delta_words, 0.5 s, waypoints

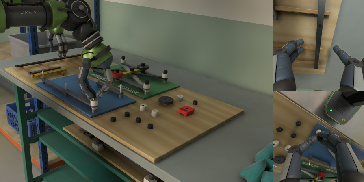R -111 346 842, -6 100 1, -99 -6 16, 4, tips 0 -11 145, 12 11 146, -12 10 146. L -360 365 1385, 0 100 0, -69 0 73, 79, tips 0 49 146, 12 -47 146, -12 -47 146. Base. Camera 429, 1 37 93, 100 -4 0

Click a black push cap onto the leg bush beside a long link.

R left 1 down 2 close 4t500511495i500490495m500490496 L right 0 close 43t500477500i500523500m500523500 B500500500
